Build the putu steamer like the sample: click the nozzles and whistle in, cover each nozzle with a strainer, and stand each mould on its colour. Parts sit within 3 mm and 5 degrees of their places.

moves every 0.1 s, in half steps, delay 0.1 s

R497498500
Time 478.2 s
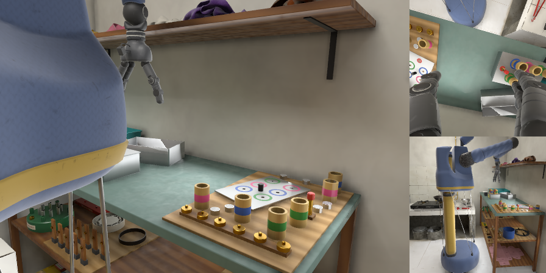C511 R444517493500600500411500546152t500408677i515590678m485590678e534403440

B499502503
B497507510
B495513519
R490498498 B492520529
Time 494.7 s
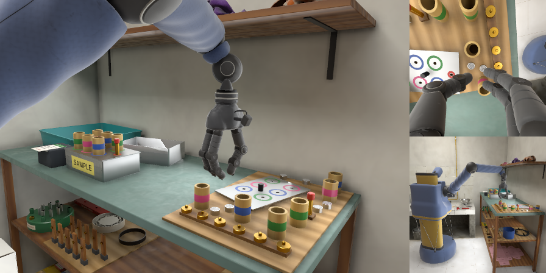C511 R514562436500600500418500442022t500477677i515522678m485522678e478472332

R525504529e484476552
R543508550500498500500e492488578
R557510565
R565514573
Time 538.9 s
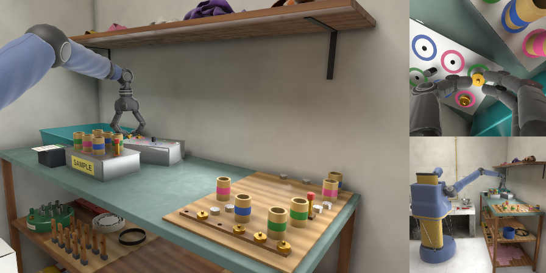C511 R414567578504600500400504494018t500478659i515519660m485519661e388481458

R499500496
R497502497
hold
hold
hold
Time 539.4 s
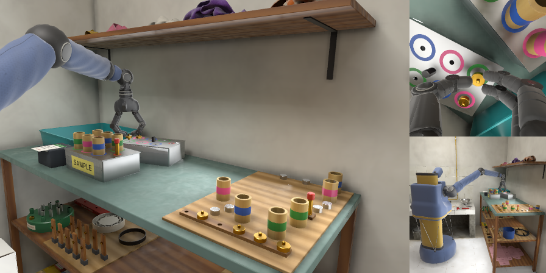C511 R413568578504600500400504494018t500478659i515519660m485519661e388481459

hold
hold
R499496496
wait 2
R497500497t500519487i500485493m500485493
R497506497t500521485i500484492m500483491
R499510496t500522485i500483492
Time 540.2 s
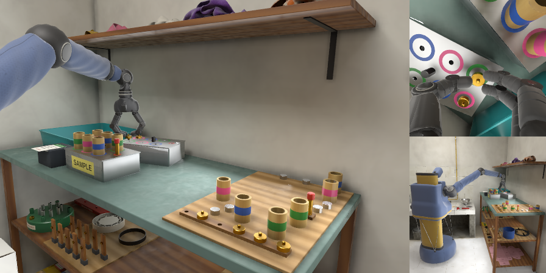C511 R413568578504600500400504494018t500479659i515519661m485519661e388481459

R501510496i500483491
R500508497
R499510496
R499516496
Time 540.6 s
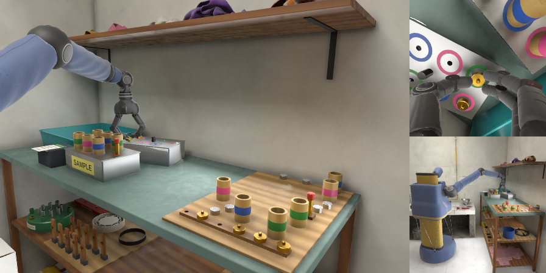C511 R413570578504600500400504494018t500479659i515519661m485519661e389482459

R499520496
R499522496
R500524497t500521487i500482490m500482490
R499518496
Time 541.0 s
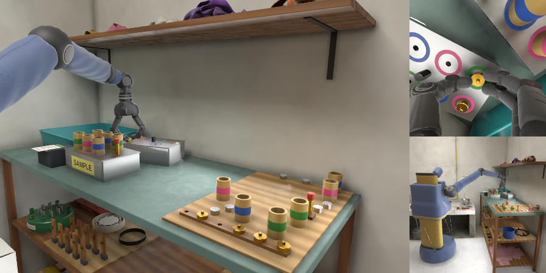C511 R413572578504600501400504494018t500478659i515519660m485519660e390482459

R499516496
R499506496
R497496494
hold
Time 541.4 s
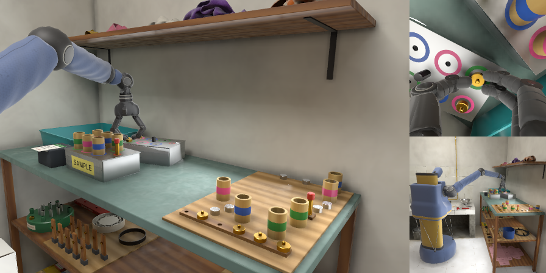C511 R413572579504600500400504494018t500478659i515518660m485518660e390483459

R497496494
hold
hold
R497496497
Rt500517490i500487493m500487493
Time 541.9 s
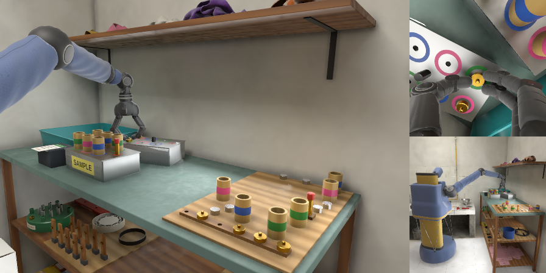C511 R413572578504600500400504494018t500478659i515518660m485518660e390482459

Rt500506497i500495498m500495498
R499494496t500499500i500501500m500501500
Rt500498500i500502500m500502500
R499490496t500496500i500504500m500504500
R502474490t500495500i500505500m500505500
R509460480t500497500
R523452455500502500500t500500499
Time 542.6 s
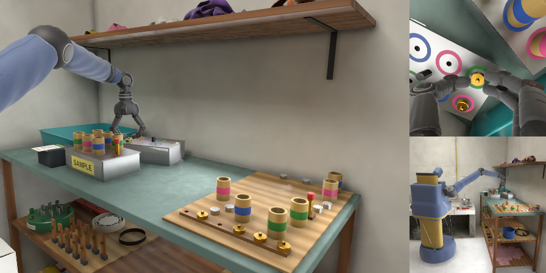C511 R413570578504600500400504494025t500474659i515522660m485522660e390481458

R538452430500504500500
R548456412500506500500t500501500
R550464405500506500500
R551470403499506501500
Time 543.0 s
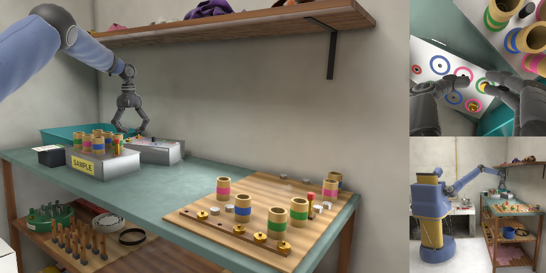C511 R421561565504600501400504496027t500474658i515524660m485524660e400468446

R552472405499506501500
R554476403497506500500
R552480402497506500500
R554490400497506500500
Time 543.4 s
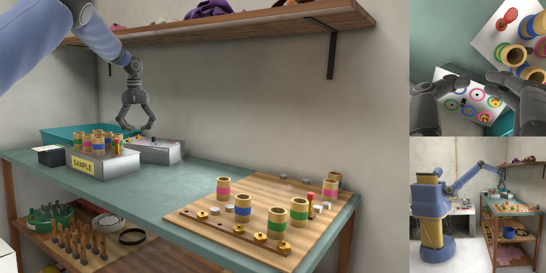C511 R432555546503600501400503501027t500474659i515524660m485524660e417457429

R555498399497506500500
R554506400497506500500
R552510402499506501500
R552514402499506501500
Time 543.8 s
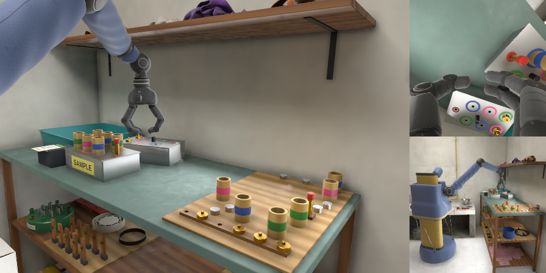C511 R442555528503600501400503504027t500474659i515524660m485524660e433453410

R554514400497506500500
R552514402497506500500
R552514402497506500500
R552514402497506500500e545506426
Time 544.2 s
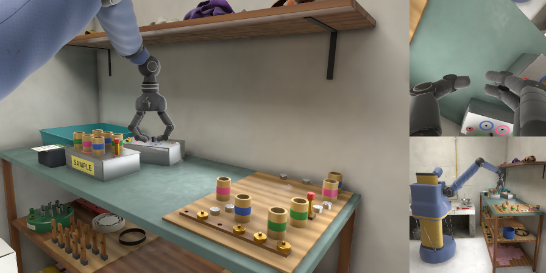C511 R454559505502600501400502509027t500474659i515524660m485524660e448453392

R552514402499506501500e539504426
R552512402500506500500
R552512405499506499500
R554514403497506500500
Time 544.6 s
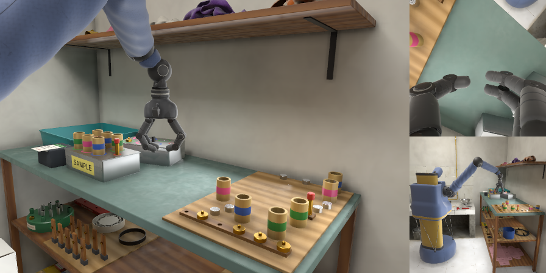C511 R466563484501600501401501513027t500474659i515524660m485524660e458454372

R554514403
R552512402499504501500
R552512402500506500500
R551512403499506499500
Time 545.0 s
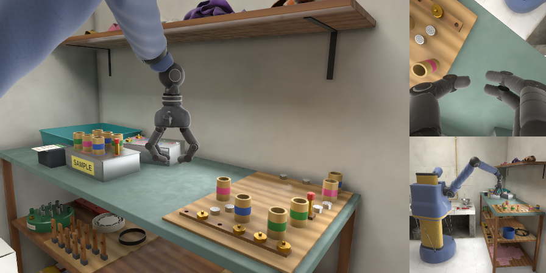C511 R477566464500600500401500517027t500474659i515524660m485524660e464456354

R552514405499506499500
R552512405497506500500e504504432
R552514405499506501500e501504435
R548512409500506500500e502508436
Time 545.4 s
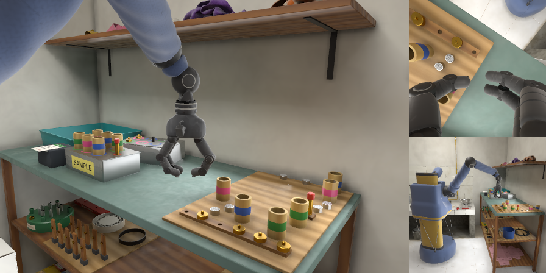C511 R489570443500600501402500521027t500474659i515524660m485524660e466457336

R545512414e519530437
R534508437499504499500e529542452
R522506459e527538474
R510500482e517522495
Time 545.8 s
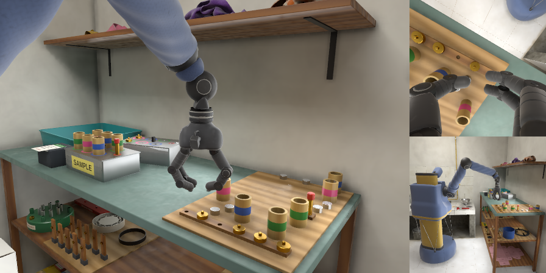C511 R498573426500600501403500524027t500474659i515524660m485524660e469462320

hold
hold
R496498501
hold
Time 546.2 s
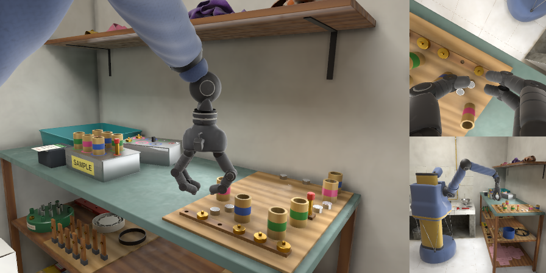C511 R500573424500600500403500525027t500474659i515524660m485524660e470464318

hold
R496498501
R494498503
hold
hold
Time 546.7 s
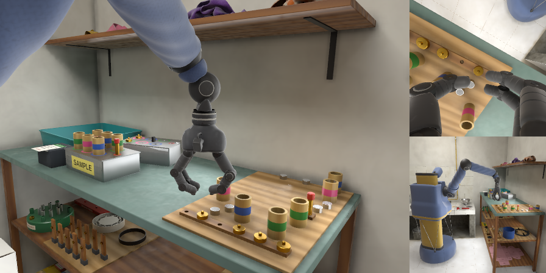C511 R499573424500600500403500525027t500474659i515524660m485524660e470464318

hold
R497510503
R496524504
R497542503
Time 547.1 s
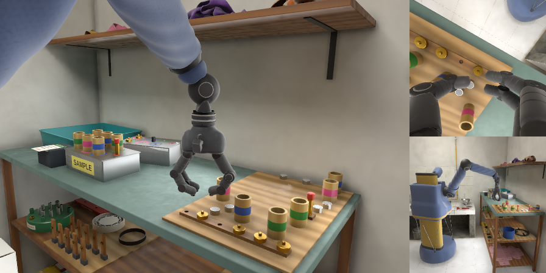C511 R499574424500600500403500525027t500474659i515524660m485524660e471465319

R499552501
R497552500
R497542500500500500500
R497524500
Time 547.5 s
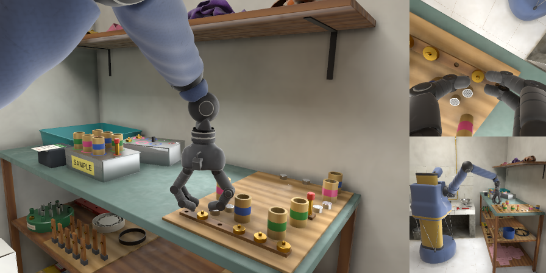C511 R499585425500600500403500525027t500474659i515524660m485524660e475470320

R497510500
hold
hold
R497498500t500505500i500496500m500496500
R497500500i500495500m500495500
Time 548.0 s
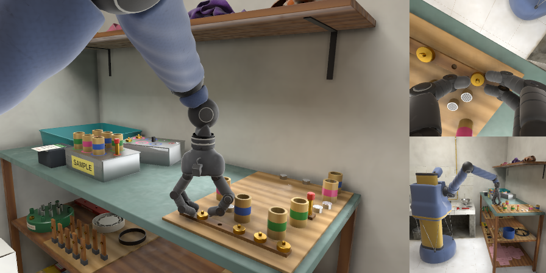C511 R499589425500600500403500525027t500474659i515524660m485524660e476472320

Rt500505500m500495500
Rt500499500i500495500m500495500
R497498500i500495500m500498500
Rt500500499i500500499m500499499
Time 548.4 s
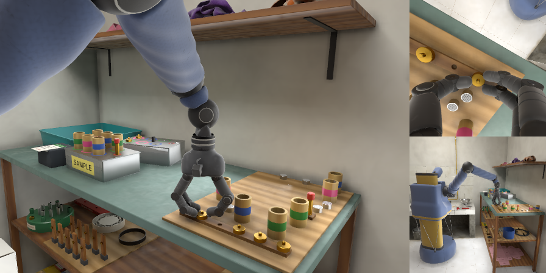C511 R499589425500600500403500525019t500478659i515519660m485519661e476472320

Rt500507497i500497498m500496498
Rt500512494i500494496m500493496
Rm500491496
Rt500512493i500491496m500490495
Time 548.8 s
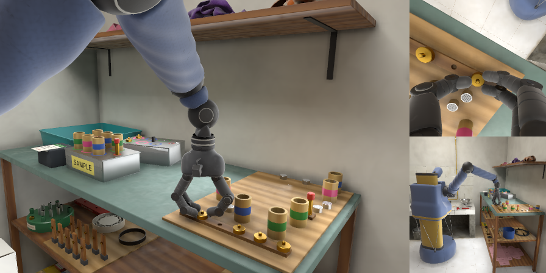C511 R499589425500600500403500525018t500477659i515518660m485519660e476472320

Rt500513493m500489495
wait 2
Rt500514493i500490496
Ri500490495m500488494
Rt500514492
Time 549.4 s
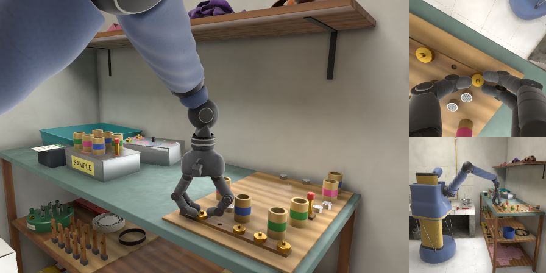C511 R499589425500600500403500525018t500478659i515518660m485519660e476472320

Ri500489495
R497496500t500515492m500487494
R497480500
R497462506t500515491i500488494
R488454528500498500500t500516491m500487493
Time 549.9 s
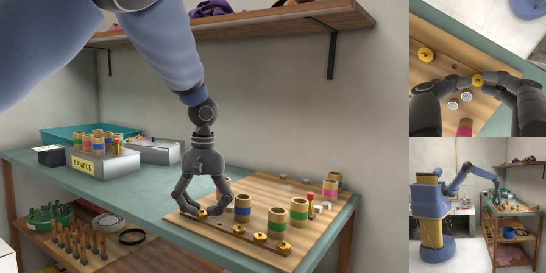C511 R499587425500600500403500525018t500478660i515518660m485519661e476471320

R476460556500494500500t500516490m500486493
R468472584500490500500
R460480600499490499500
R457482605499490499500
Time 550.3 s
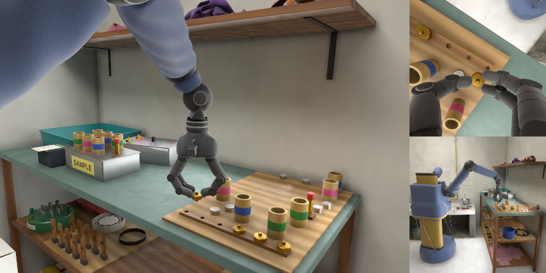C511 R494579438500600500402500520018t500478660i515518660m485519661e474468329

R457484605501488499500
R459484604501488499500
R459484604501488499500
R459484604500488500500
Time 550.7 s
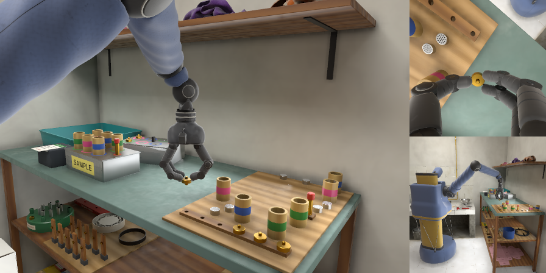C511 R486576461501600499401501512018t500478660i515518660m485519661e474466350

R457482603503488500500
R459482604503490500500
R460482603503488500500
R462484601501488499500
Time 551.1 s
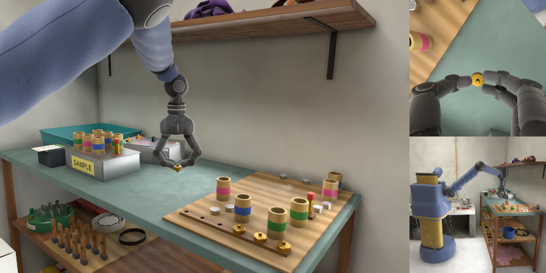C511 R477573483501600499400501504018t500478660i515518660m485519661e470467371

R460484597501490499500
R463484591501490499500
R466484586503490500500e467516587
R468484584503490500500e465518584
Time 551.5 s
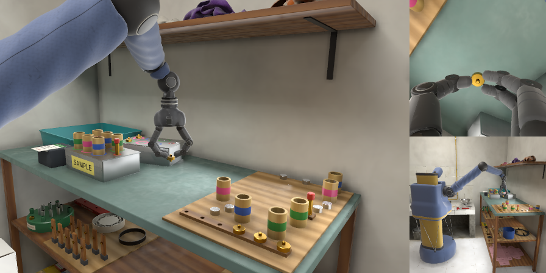C511 R469571505502600499400502495018t500478660i515518660m485519661e461466392

R469484580503490500500e456512581
R468484582501490499500e445508584
R468484582501492499500e441508582
R468484582503492500500e435510582
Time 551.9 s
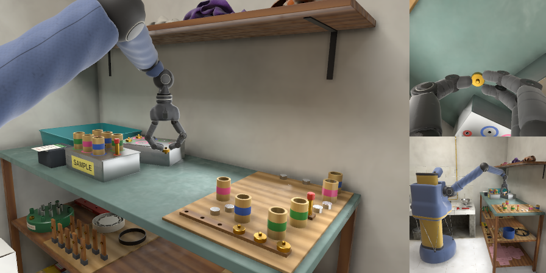C511 R462568523502600499401502488018t500478660i515518660m485519661e451467410

R469484580503490500500e432514582
R469484580503490500500e429518582
R468484582503492500500e417514584
R466486583503492497500e403512580
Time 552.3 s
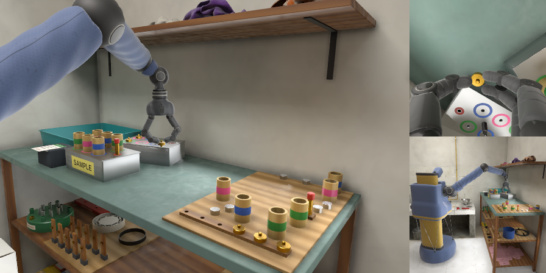C511 R456566541502600500402502482018t500478660i515518660m485519661e435468427

R465482587503490497500e394516580
R465480590503490500500e395528582
R465482593503490500500e407544579
R465484596504488499500e420562578
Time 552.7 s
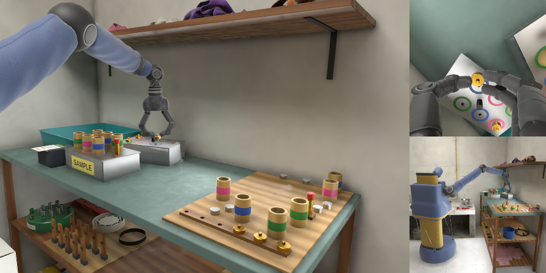C511 R448563560502600500403502475018t500478660i515518660m485519661e412470443

R463486597504488499500e435578574
R465494593504490499500e454590570
R467508587504490499500e474602565
R473518573503492500500e492606555
